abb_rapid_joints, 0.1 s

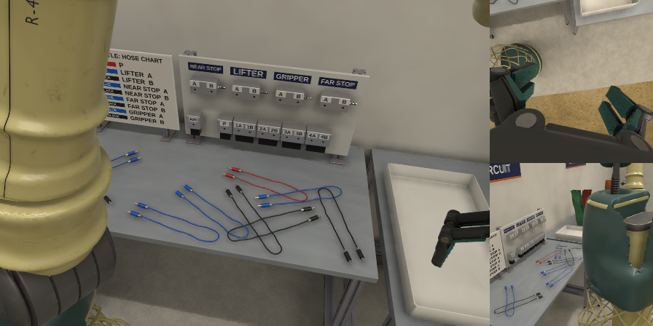R joints 169 10 -55 116 5 -50 -59, 390 -670 1275, 0 0 -100, 0 -100 0, 112. Torso joints 748. Base. Camera 3 -553 1665, 63 43 -65, 59 -81 3
MoveAbsJ [169.1,9.6,-55.4,116.5,4.8,-49.6,-59.0], vmax, fine, tool0;
g_MoveTo 111.9;
Set_torso [748.5];
Set_base [0.0,0.0,0.0];

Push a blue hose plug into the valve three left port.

MoveAbsJ [169.2,9.3,-55.4,116.4,4.8,-50.1,-58.9], vmax, fine, tool0;
Set_torso [724.0];
Set_base [0.3,0.0,0.0];
